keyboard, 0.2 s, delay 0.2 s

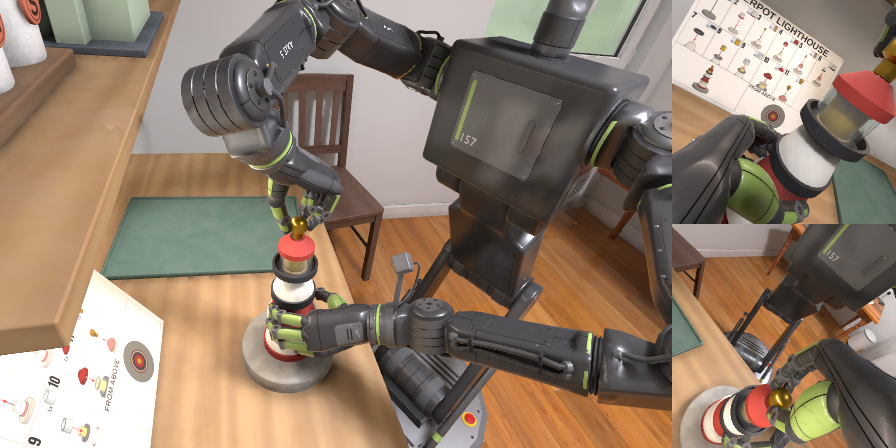R -14 327 438, -2 100 1, 81 1 59, 17, tips 16 30 124, 25 59 125, 8 63 125, -10 43 56, -22 42 51. L -10 489 434, -59 37 71, 77 0 64, 60, tips 16 -10 125, 21 -83 125, 4 -87 125, -13 -92 121, -27 -83 109. Base. Camera 625, 7 59 80, 99 -12 0

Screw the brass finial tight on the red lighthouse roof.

R> e23 x15 L> x15
